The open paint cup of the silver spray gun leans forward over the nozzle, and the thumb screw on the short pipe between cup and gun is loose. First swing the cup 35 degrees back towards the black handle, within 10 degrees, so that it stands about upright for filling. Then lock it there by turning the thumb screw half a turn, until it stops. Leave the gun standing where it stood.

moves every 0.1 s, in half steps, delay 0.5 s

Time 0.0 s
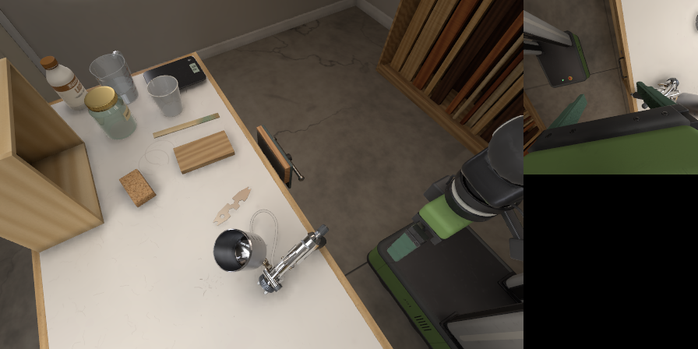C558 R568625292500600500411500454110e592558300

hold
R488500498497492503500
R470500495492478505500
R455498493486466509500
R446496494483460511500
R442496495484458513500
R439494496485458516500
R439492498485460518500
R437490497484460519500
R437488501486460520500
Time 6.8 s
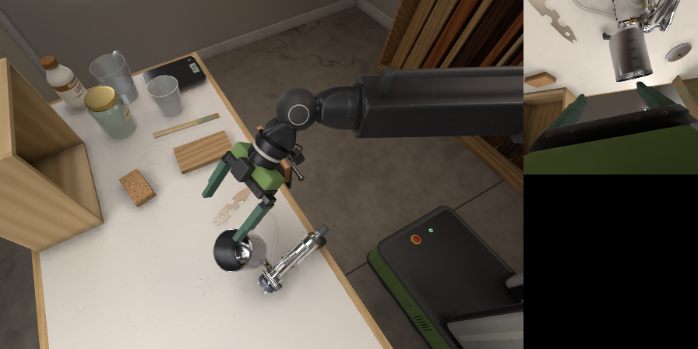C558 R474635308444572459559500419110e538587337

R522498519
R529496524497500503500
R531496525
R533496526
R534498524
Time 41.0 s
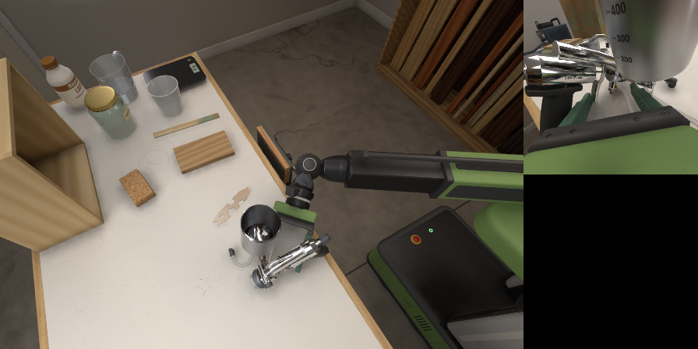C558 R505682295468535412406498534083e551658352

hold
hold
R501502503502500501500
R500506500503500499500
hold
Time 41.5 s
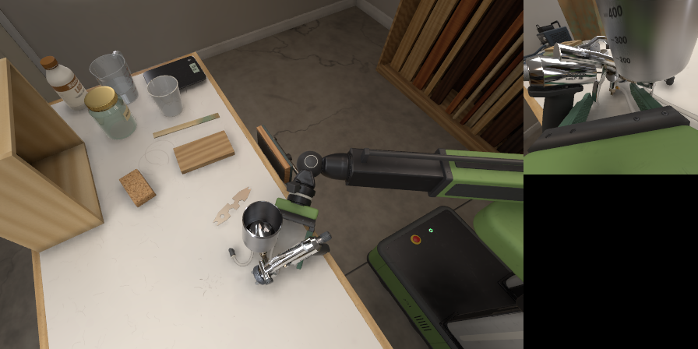C558 R506681297468534412406500534083e553658353

R500506500
hold
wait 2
R497500501500500500497
hold
R498500499498500499497
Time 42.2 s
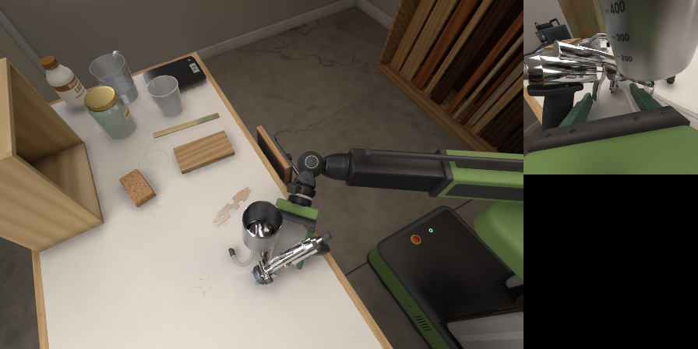C558 R506682297468536412406500534082e553658353

hold
hold
R500500500500500500500
hold
R503500499
R504500500500500500497
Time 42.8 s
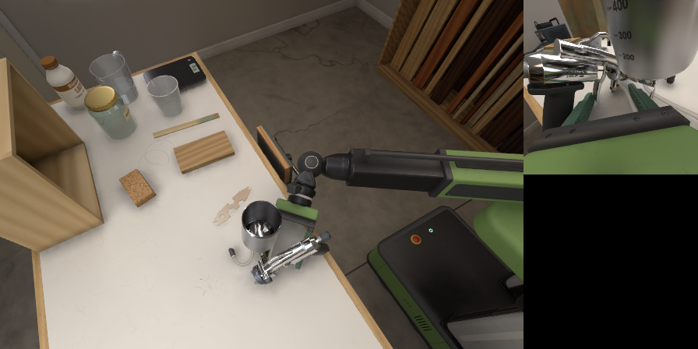C558 R506682297468536413406500534076e553658353

R504500500500500500497
R503498499
hold
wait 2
R500500500
hold
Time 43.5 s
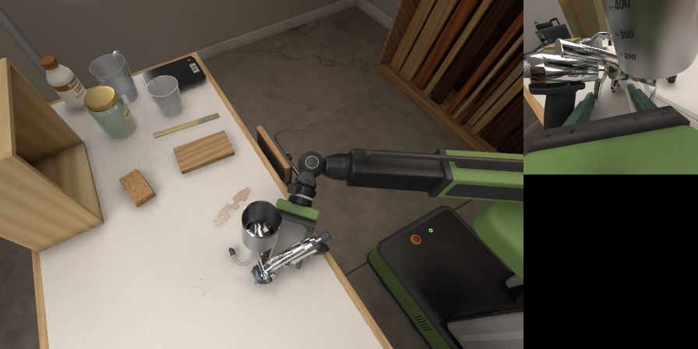C558 R507682297468536412406500534073e553658353

hold
R498494499497500501500
R497490501496500500504
R497490501
R497492501497500501514
R497496501
R497496501499498502500
hold
R499496502
R499496502497498501500
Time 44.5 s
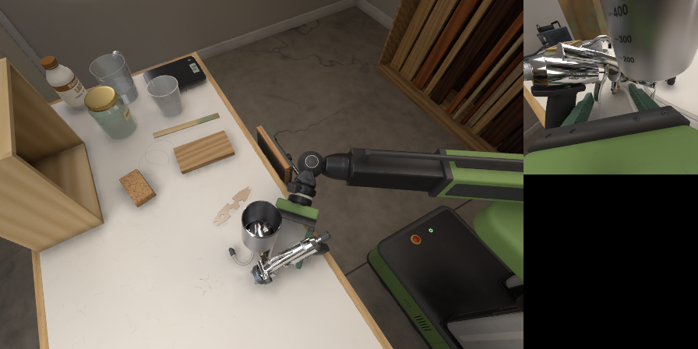C558 R506681297468534412406500534082e553658353

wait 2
R499494502497498501500
R499494502498498499496
hold
R500496500498498499495
hold
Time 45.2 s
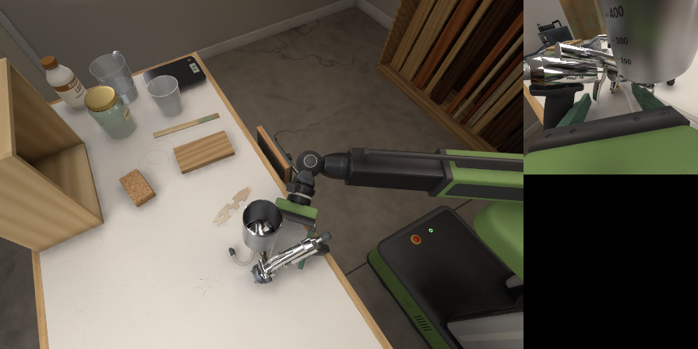C558 R506681297469535412406500533089e552658354

hold
R500498500498500499500
R500500500500500500500
R500504500501500498500
R502504501501500498496
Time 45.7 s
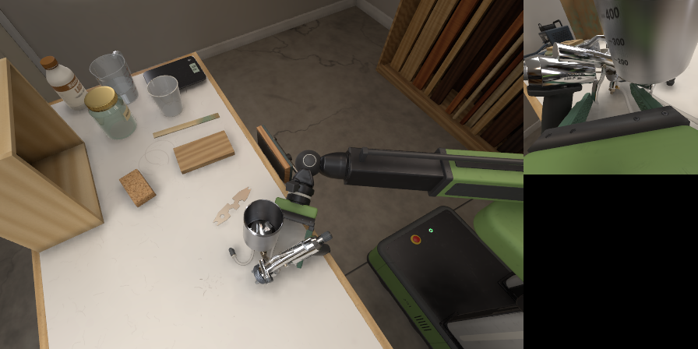C558 R506681298469535411406500533083e551658354

R503504499
R504504500
R504502500499502497496
R503500499499502497496
R500498500498500499497
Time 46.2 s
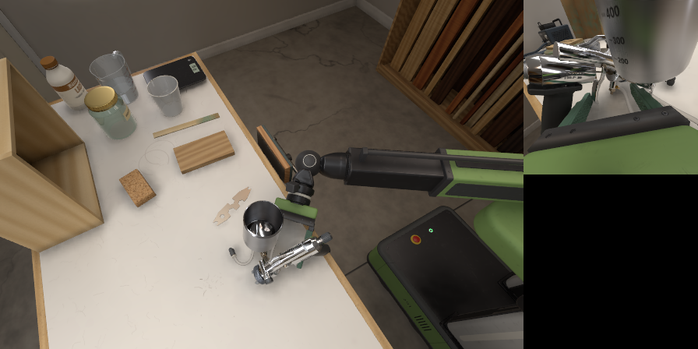C558 R506681297469535412405499532083e551658354

R500498500
hold
hold
R504498501
R505498504
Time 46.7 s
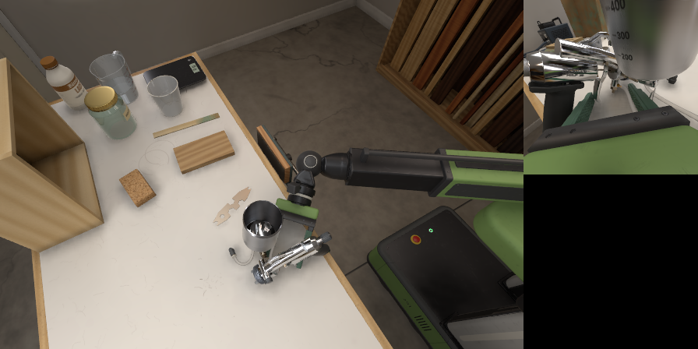C558 R507682297469536412405500533075e552658354

R509494510497500501500
R511492521496500500500
R514486536495498502500
R517482550492498503500
R523474569490498505500
R529468584486498503500
